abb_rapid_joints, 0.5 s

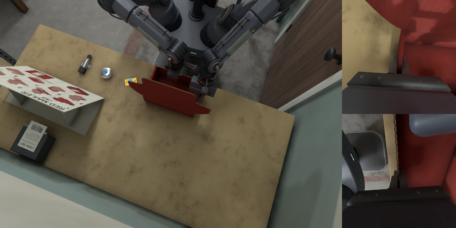R joints -6 48 52 93 -50 80 -21, 404 37 34, 0 0 -100, 100 6 0, 3. L joints -3 16 12 116 -56 34 55, 488 178 35, 50 2 -87, 5 -100 1, 9. Torso joints 343. Base. Camera 836 177 1049, -24 -9 -97, -36 93 1
T_ROB_R: MoveAbsJ [-5.7,48.4,52.2,92.7,-49.6,80.0,-20.7], vmax, fine, tool0;
T_ROB_R: g_MoveTo 3.2;
T_ROB_L: MoveAbsJ [-2.7,15.9,11.7,116.0,-55.9,34.5,54.6], vmax, fine, tool0;
T_ROB_L: g_MoveTo 9.2;
Set_torso [342.7];
Set_base [0.0,0.0,0.0];

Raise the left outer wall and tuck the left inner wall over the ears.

T_ROB_R: MoveAbsJ [-5.7,48.7,52.2,92.9,-49.7,79.8,-21.2], vmax, fine, tool0;
T_ROB_R: g_MoveTo 0.0;
T_ROB_L: MoveAbsJ [-3.5,16.4,11.1,115.8,-57.5,35.0,56.8], vmax, fine, tool0;
T_ROB_L: g_MoveTo 5.2;
